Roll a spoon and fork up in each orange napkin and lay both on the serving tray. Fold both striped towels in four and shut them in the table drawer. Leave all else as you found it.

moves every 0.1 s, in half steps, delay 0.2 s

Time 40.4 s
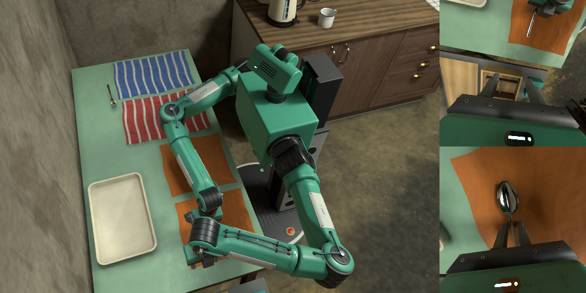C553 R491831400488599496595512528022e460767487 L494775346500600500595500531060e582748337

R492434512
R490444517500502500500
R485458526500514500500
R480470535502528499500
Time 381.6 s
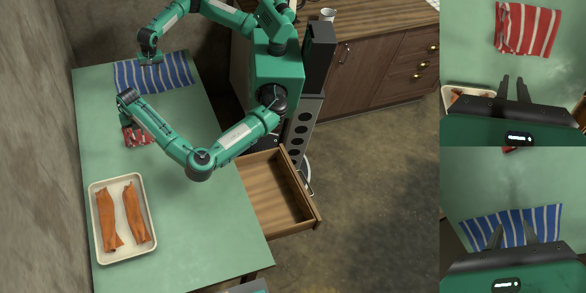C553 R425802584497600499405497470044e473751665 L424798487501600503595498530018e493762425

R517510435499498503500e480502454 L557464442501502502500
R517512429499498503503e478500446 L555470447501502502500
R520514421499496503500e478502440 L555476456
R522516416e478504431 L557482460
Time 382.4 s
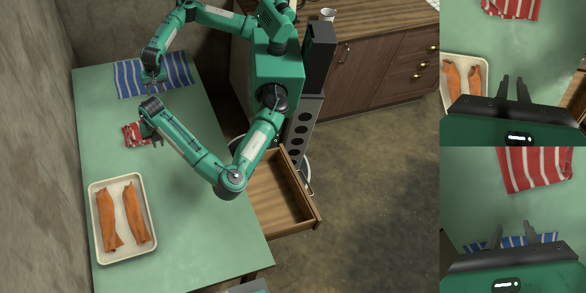C553 R432808553495600498406495466047e465752643 L448788466499600504596500528018e518762409

R517512435499498503500e492506442 L579488461
R515514445499498503500e494504448 L580486458
R513518455e496510456 L580488458
R512524462e496516462 L576488460
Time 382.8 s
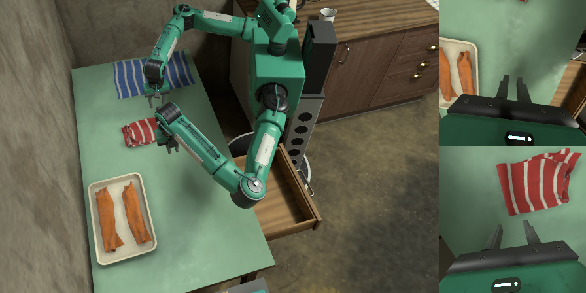C553 R435811539494600498407493465047e463753630 L464786457499600504596500528018e534763402

R511528467e497516464 L572488464
R510530469 L568488466
R510530469 L564490467
R511528471 L555490471
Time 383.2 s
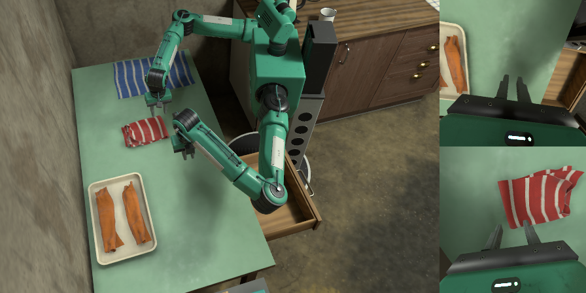C553 R438817531494600498407493465047e463756623 L480784449499600504596500528018e551766399

R508516483 L535494485
hold
hold
hold
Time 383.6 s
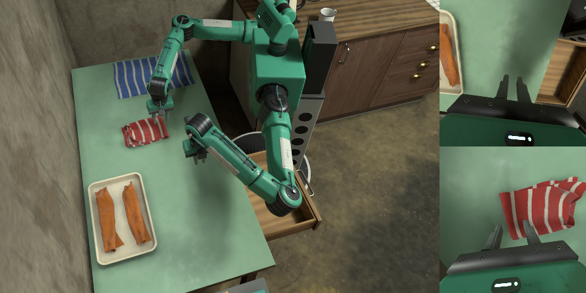C553 R439821527494600498407493465047e463759619 L487783445499600504596500528018e559767399

hold
R503498501
L504496500
hold
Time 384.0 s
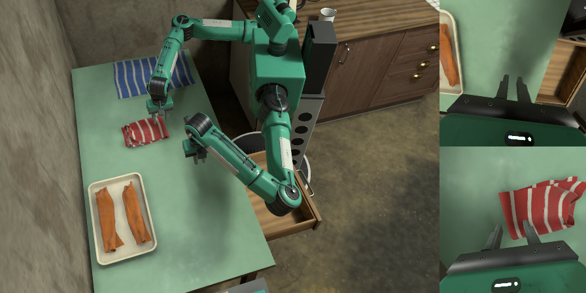C553 R439821527493600498407493465047e463759619 L487783445499600504596499528018e559767399

hold
hold
R503510501500498500500
R502522499
R501528497499498498500
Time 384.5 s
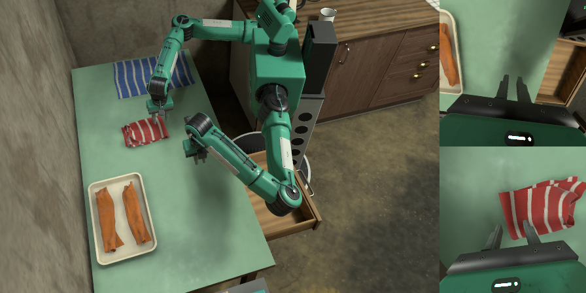C553 R439821527494600498407493464047e463759619 L487783445499600504596499529018e559767399

R501526497499498498500
R500522500
R501518502
R503518501
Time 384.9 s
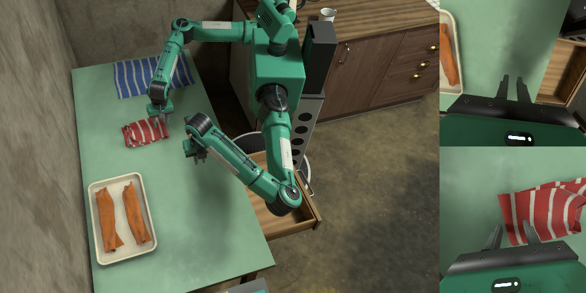C553 R439827526495600497407494463047e462762618 L487783445500600504596499529018e559767399

R503520501
R501520502
R501516502500500500497e500506496
R501508502500500500497e500500496
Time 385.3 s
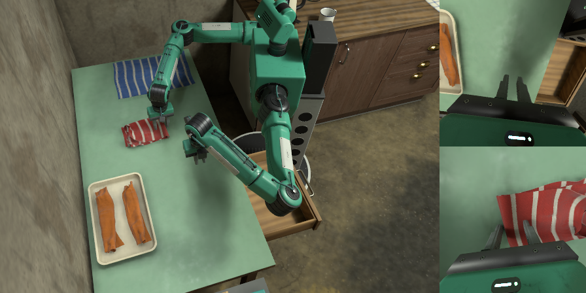C553 R439832526495600497407494463047e462765618 L487783445499600504596499528018e559767399

R500504500500500500496 Le498502501
R500504500
R500504500500500500493
R497504499 L501496502
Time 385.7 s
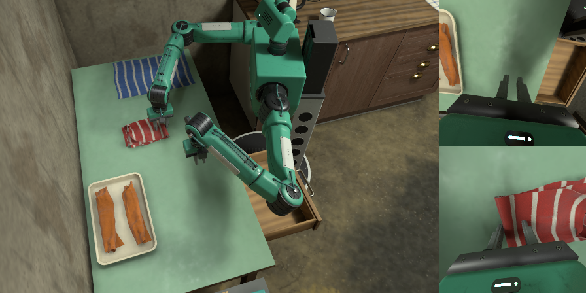C553 R438832526494600497407494463041e462766618 L487783445499600504596499529018e559767399

R498504501500500500494
R498506501
R498506501502500499494
R497506499
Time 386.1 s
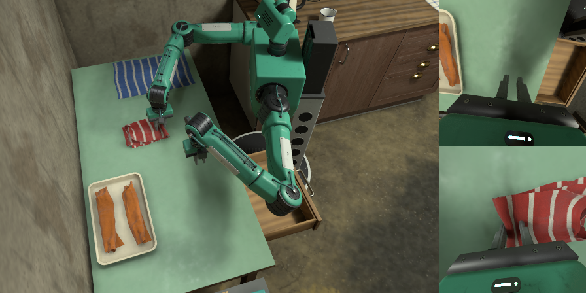C553 R437832526494600497407493463028e462766617 L487783445499600504596499529018e559767399

R496506500501500497492
R496506500499500498500
R496506500500500500493
R496506500
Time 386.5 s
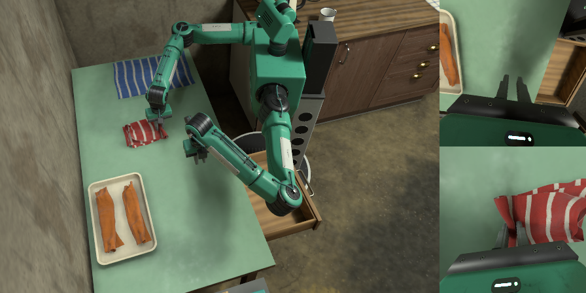C553 R436832525495600497407494463018e462766616 L487783445499600504596499529018e559767399

R496508500500500500493
R496508502500500500493
R496508502
R496508502
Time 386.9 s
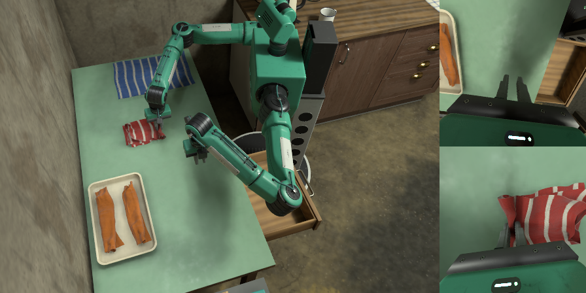C553 R436832525494600497407493463012e462766616 L487783445499600504596500529018e559767399

R496510500500500500494
R496510502
R496510502
hold
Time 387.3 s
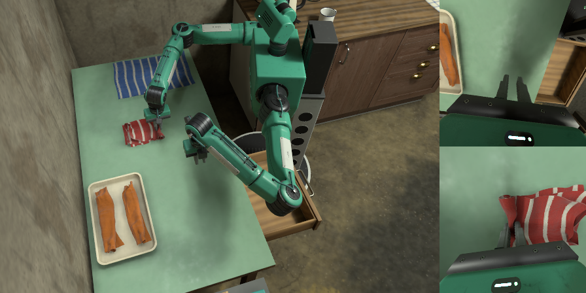C553 R435832524494600497408493463011e463766615 L487783445499600504596500529018e559767399

hold
hold
R496492502e500490491
R491474500
R486462498
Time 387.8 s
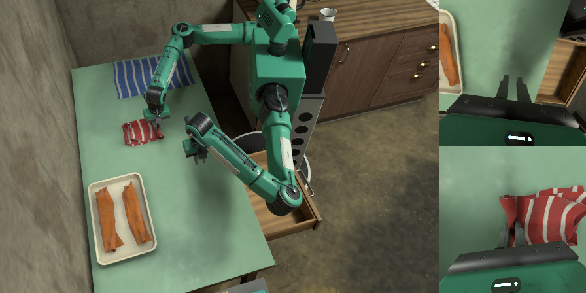C553 R434832524494600497407493463010e463765615 L487783445499600504596499529018e559767399

R486452498
R481444497501506497500
R476440495501510497500
R470436496501514497500
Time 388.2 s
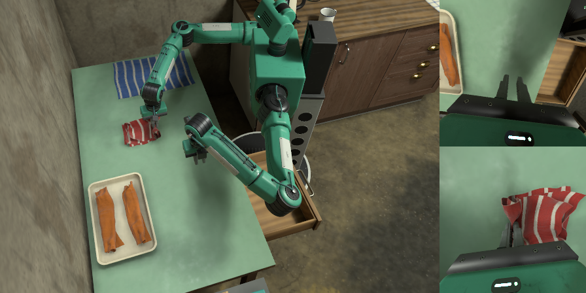C553 R431824524494600498407494463004e463761613 L487783445500600504596499528018e559767399

R467432495500516496500e508466464
R465430496500518496500e508470459
R467430495501516497500e510474458
R472438497501514497500e510478458
